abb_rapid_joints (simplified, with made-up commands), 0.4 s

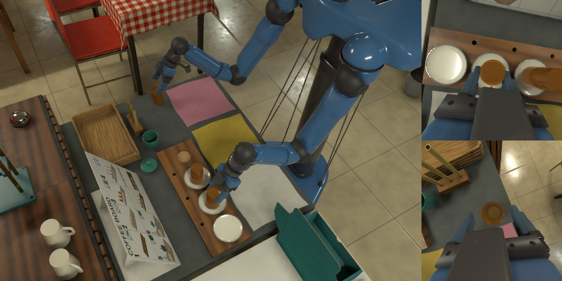R joints 20 17 116 4 -104 -6, 565 -376 914, 49 -10 -87, -21 -98 0, 83. L joints -1 14 114 -2 -97 -1, 589 217 881, 51 2 -86, 0 -100 -3, 51. Torso joints 588. Base. Camera 949 785 2130, -30 -51 -81, -88 47 3
T_ROB_R: MoveAbsJ [20.0,17.4,115.8,4.1,-103.6,-6.2], v10, fine, tool0;
T_ROB_R: g_MoveTo 83.4;
T_ROB_L: MoveAbsJ [-0.5,13.9,113.9,-1.6,-97.4,-0.7], v10, fine, tool0;
T_ROB_L: g_MoveTo 50.9;
Set_torso [587.9];
Set_base [0.0,0.0,0.0];

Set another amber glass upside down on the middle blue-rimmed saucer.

T_ROB_R: MoveAbsJ [19.9,17.1,115.1,4.0,-102.6,-6.1], v10, fine, tool0;
T_ROB_L: MoveAbsJ [-0.6,13.7,113.8,-1.8,-97.0,-0.7], v10, fine, tool0;
T_ROB_L: g_MoveTo 46.1;
Set_base [-0.1,0.0,0.0];
